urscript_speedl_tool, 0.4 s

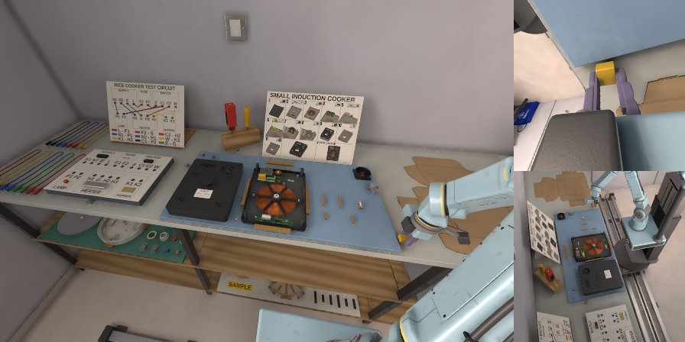R 466 570 312, 0 100 -1, 24 1 97, 21. Base. Camera 599, 0 67 74, 100 0 0

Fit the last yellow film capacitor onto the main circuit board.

speedl(in_tool([0.061, 0.061, -0.066, -0.02, -0.01, -0.82]), a=5)
rq_move(255)
set_base([0.000, 0.000, 0.000])
